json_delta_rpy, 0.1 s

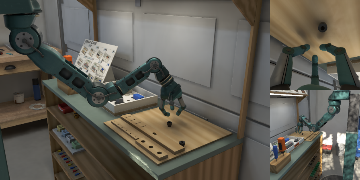R 628 -201 898, 28 16 -95, -38 93 4, 34, tips 0 -25 152, 21 12 152, -22 13 153. Base. Camera -148 -1057 1389, 52 79 -32, 83 -56 -1

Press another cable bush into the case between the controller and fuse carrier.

{"arm": {"position": {"x": -9.9, "y": -7.7, "z": 0.1}, "rotation": {"roll": -2.5, "pitch": 3.2, "yaw": 5.1}}}
